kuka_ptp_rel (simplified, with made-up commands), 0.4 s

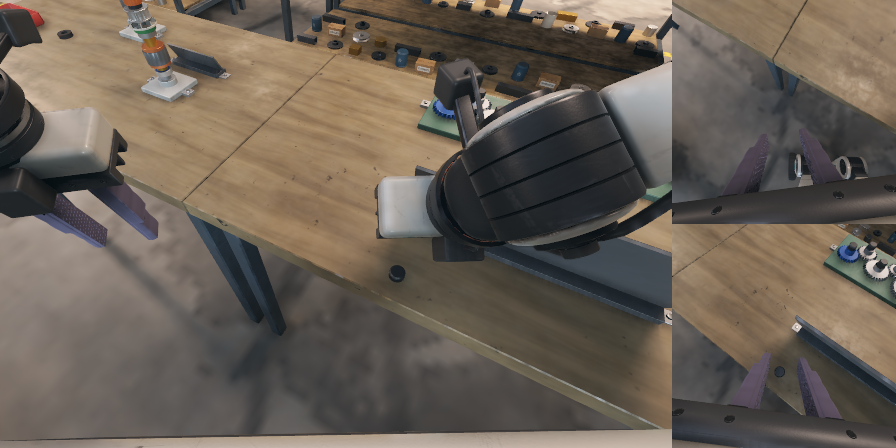R joints 120 30 -111 140 -107 76 110, 386 -104 964, 50 0 -86, 1 -100 1, 42. L joints 111 64 -97 132 95 -91 -102, 369 250 983, 18 3 -98, 17 -98 0, 48. Torso joints 342. Base. Camera 143 -1 1301, 59 -1 -81, -1 -100 0

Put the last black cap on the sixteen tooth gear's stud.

R: PTP_REL {A1 -12.11, A2 -4.58, A3 -10.38, A4 -1.87, A5 -19.20, A6 -1.04, A7 8.85}
